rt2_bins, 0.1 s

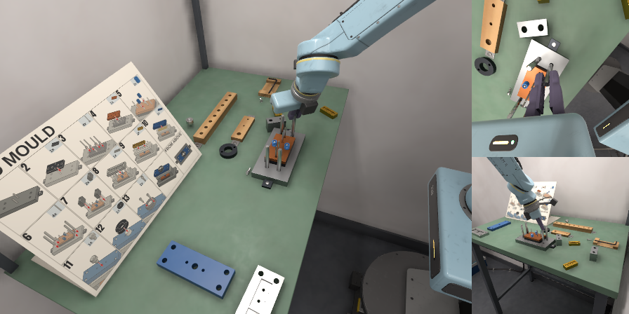R 567 -29 107, 22 -26 -94, -77 -64 0, 9. Camera 440 576 570, 33 -62 -71, -91 -41 -6

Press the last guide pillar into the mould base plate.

0 128 128 128 128 128 128 255
